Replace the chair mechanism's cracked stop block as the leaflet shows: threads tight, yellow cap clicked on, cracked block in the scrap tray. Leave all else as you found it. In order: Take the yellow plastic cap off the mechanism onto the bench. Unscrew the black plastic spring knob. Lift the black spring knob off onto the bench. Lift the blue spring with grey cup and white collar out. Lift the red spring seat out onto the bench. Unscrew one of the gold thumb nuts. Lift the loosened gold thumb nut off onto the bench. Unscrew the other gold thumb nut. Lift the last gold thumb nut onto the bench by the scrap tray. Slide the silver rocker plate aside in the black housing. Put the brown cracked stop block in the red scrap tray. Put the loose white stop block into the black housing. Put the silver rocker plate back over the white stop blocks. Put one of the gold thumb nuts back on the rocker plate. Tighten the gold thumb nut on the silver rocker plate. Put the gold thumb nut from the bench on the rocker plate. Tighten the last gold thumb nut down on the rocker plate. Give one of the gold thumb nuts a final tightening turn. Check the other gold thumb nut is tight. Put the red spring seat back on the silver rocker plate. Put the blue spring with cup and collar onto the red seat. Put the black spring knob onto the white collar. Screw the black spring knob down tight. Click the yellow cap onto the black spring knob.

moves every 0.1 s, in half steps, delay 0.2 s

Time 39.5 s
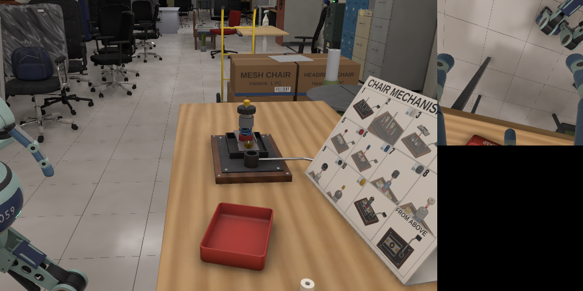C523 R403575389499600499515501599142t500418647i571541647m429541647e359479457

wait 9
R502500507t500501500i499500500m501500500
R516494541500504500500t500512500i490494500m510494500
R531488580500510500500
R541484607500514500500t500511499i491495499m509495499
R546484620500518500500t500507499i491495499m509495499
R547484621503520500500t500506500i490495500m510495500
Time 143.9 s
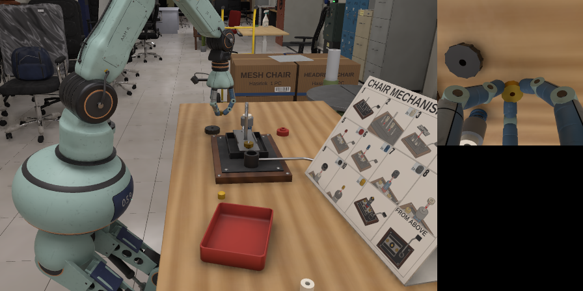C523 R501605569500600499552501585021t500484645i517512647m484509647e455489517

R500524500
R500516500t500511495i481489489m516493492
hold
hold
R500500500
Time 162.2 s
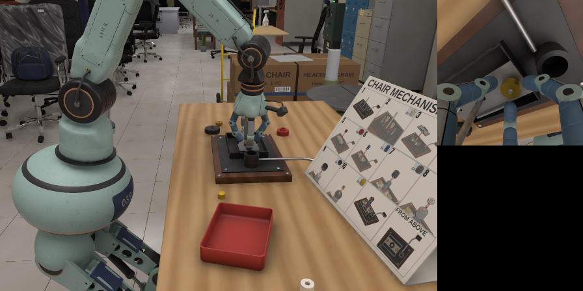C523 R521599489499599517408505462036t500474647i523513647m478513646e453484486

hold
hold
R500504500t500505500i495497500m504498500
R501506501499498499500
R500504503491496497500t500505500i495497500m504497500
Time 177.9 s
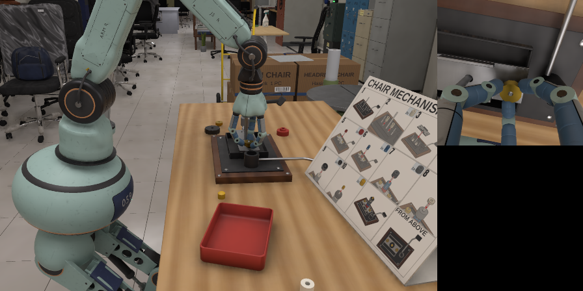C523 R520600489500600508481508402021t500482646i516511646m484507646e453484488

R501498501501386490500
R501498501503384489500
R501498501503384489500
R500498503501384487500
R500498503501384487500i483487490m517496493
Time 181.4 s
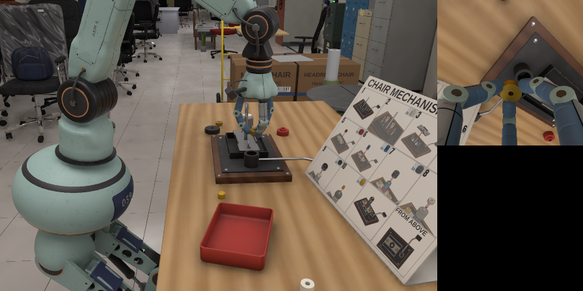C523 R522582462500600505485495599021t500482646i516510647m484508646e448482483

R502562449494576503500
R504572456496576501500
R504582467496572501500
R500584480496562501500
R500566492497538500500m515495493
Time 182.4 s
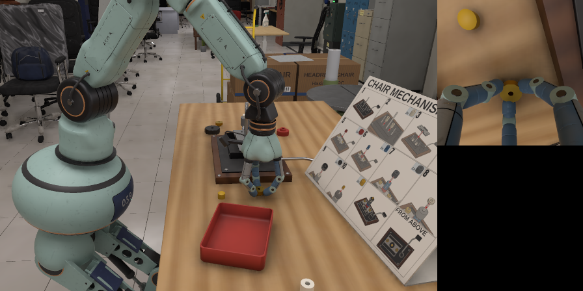C523 R524613444500600500577500564021t500482646i516510647m484508646e465493472

Rt500508497i483490490m512497495
Rt500509496i481489489m514496494
Rt500507497i485491492m511497496
Rt500502499i495497498m504499499
R500502500500498500500t500499500i501501500m499501500
R500504500500496500500t500497500i503502500m497502500
R500500500t500495500i504502500m495503500
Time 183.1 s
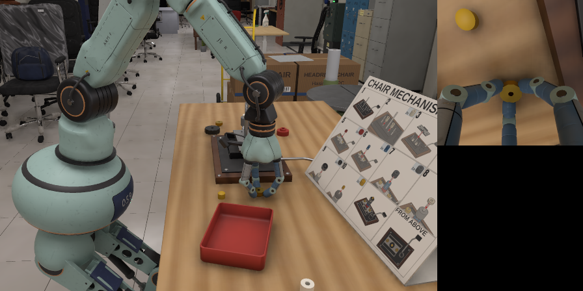C523 R524613444500600500577500564022t500481646i517511647m483508646e465493472

R500482500t500488501i509505500m490506500
R500458503t500491501i509504500m492506500
R499426510497504500500i505502499m495504500
R500402523492510500500t500499500i502500500m499502500
R502396549489516500500
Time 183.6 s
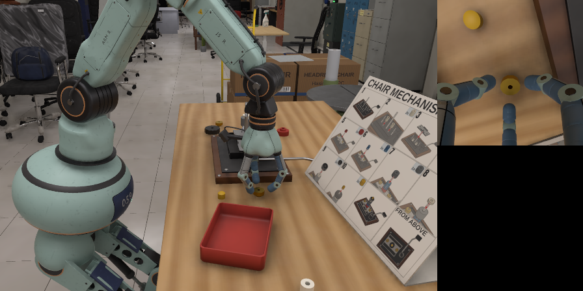C523 R524608444500600500576500565043t500470647i526515647m474514646e463492473

R503404575487522499500
R504416593484524499500
R504428602483526497500
R506440609482526496500
R505450613483526495500
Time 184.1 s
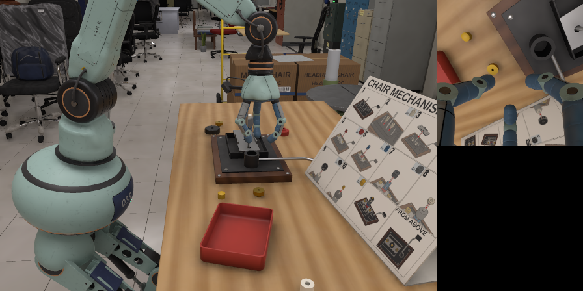C523 R524584459501599488585505552044t500470646i526515647m474515646e449482484

R506458620483528495500
R506466620482528493500
R508476624483526492500
R508490624484526490500
R507510613486522492500
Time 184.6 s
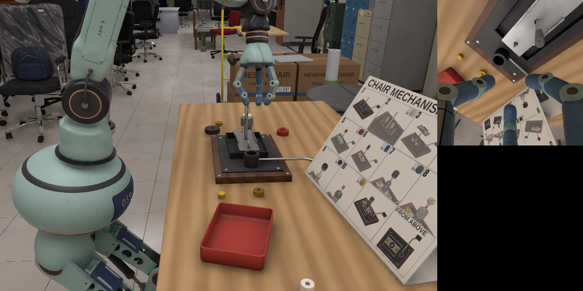C523 R526569493502595469596506526044t500470646i526515647m474515646e445480492

R507532596487518493500
R506556554491516494500
R504570513494512494500
R503566489
R501550482499502499500
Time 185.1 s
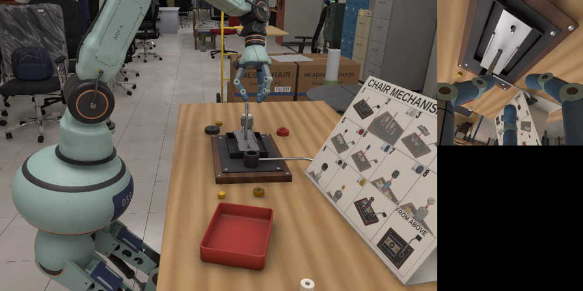C523 R528575516502590457600502508044t500470646i526515647m474515646e456486504

R500526486
R500508494
hold
hold
Rt500488501i496498501m504498501
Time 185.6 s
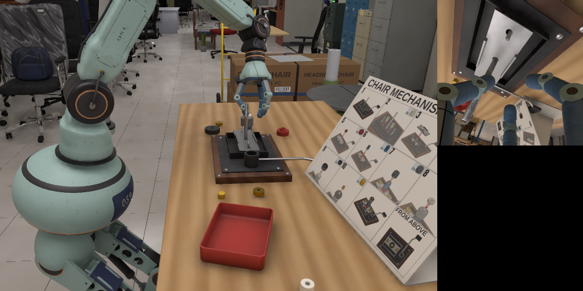C523 R528586513502590456600500505044t500470646i526515647m474515646e459488505

Rt500488502
Rt500488501
Rt500488501i496498501m504498501
Rt500488500i496498501m504498501
Rt500488500
Rt500488499i496498500m503498500
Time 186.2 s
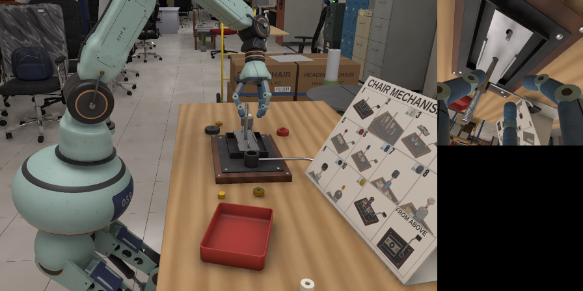C523 R528586513502590456600500505048t500456648i523513648m478513648e459488505

Rt500488499i495497500m504498501
Rt500489499i495497500m504498501
Rt500492499i495497499m504497500
Rt500494499i494496498m506496498
Rt500495500i494496498m507496498
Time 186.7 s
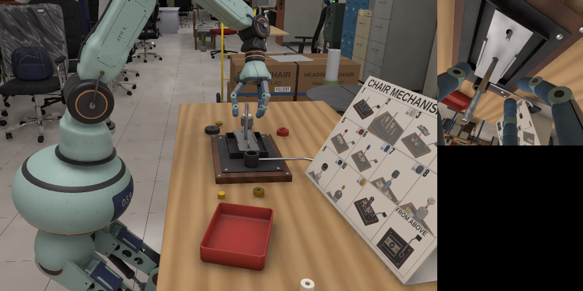C523 R528586513502590456600500505052t500437647i517510649m483510649e459488505

R500504497i494497498m506496498
R501520487t500497500i494497498m506497498
R504536476t500496500m505497498
R507546470t500496500i497498499
R504548470501500499500t500496500
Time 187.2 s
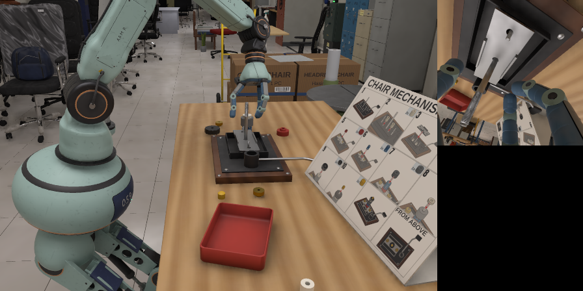C523 R528587512502590456600500505045t500429647i509505646m491505647e460488505

R501540479t500496499
R500528489
R501526496
R501524499
R500516500
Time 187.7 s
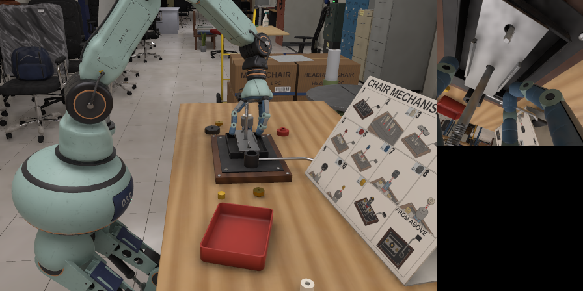C523 R529598506502590456600500506046t500423646i507503646m493503646e464491504

hold
hold
hold
R497500500t500518501i497499501m504499501
R494500500
R494500500t500516500
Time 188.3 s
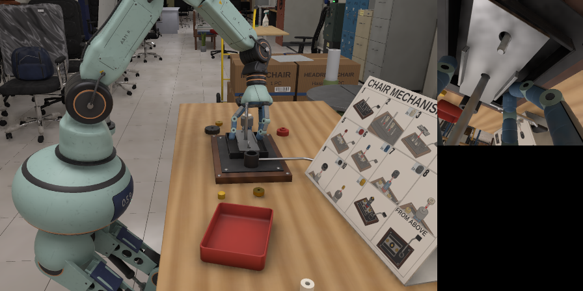C523 R529602506503590456600500506046t500422646i507503646m493503646e465492505

R496498499t500510500i493496495m507496495
Rt500519500i482488485m518487485
Rt500528499i472482475m527482475
Rt500530498i471482474m528481474
Rt500531498i472483476m527483476
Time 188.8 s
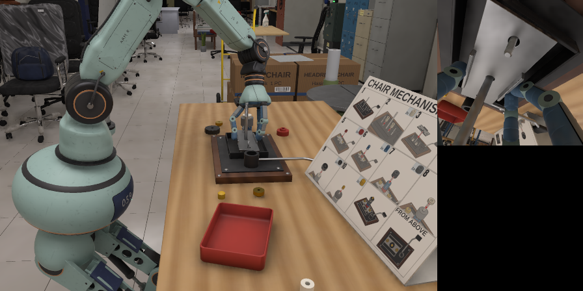C523 R528602505503590456600500506037t500436646i506505647m495505647e464491504

hold
R499494501
R499468501
R500440500
R500424500
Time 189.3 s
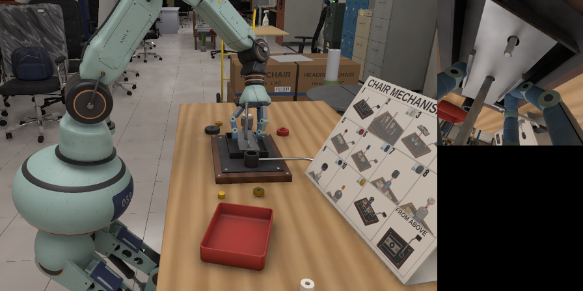C523 R528602505503590456600499506035t500437646i506504647m495505646e464491504

R500420503
R501420501
R500422500
R500420500
R501422501
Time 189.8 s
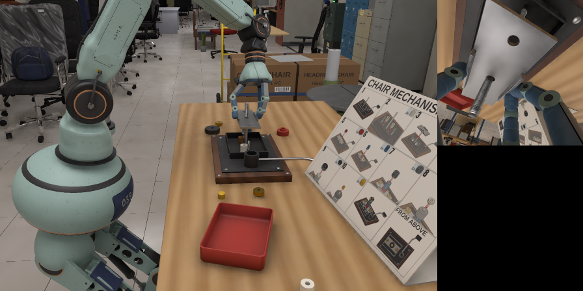C523 R528583505503590456600499506035t500437646i506504647m495505646e456486501

R510434501
R523452502
R555484506
R585518510
R602546513
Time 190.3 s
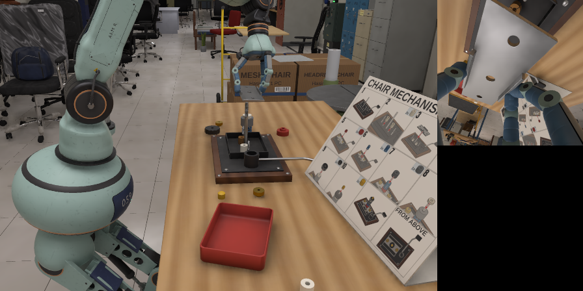C523 R530565506503590456600499505035t500437646i506504647m495505646e452484500

R608564513500498500500
R603580511
R595590511
R581600512
R568610507
